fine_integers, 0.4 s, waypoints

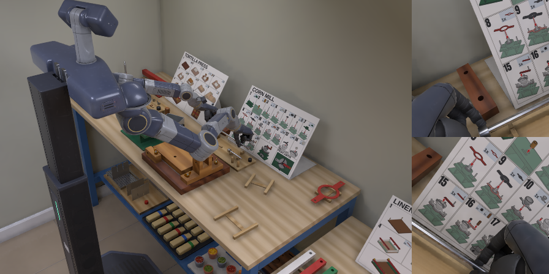R 685 -115 63, 0 0 -100, 100 1 0, 0, tips 15 39 125, 16 54 125, 7 44 70, -10 40 63, -21 39 57. L 683 91 66, 0 -31 -95, -100 0 0, 4, tips 15 -33 124, 16 -60 126, 7 -45 63, -10 -42 56, -22 -42 51. Base. Camera -475 -1303 1172, 52 66 -54, 79 -62 1
68459,-11527,6276,22059,22304,9,0,1492,3923,12489,1648,5418,12489,665,4365,7048,-985,4050,6278,-2118,3930,5685,68316,9051,6646,20497,-20513,3253,405,1495,-3347,12446,1555,-6049,12555,693,-4456,6297,-977,-4194,5621,-2177,-4153,5105,0,0,0

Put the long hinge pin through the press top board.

68435,-11388,6390,22054,22305,16,0,1492,4033,12372,1657,5353,12466,665,4362,7247,-986,4078,6429,-2126,3964,5764,68273,9060,6676,20491,-20518,3258,0,1579,-4622,12067,1762,-4757,12146,691,-4482,6288,-1011,-4155,5663,-2114,-4087,5141,10,-15,4
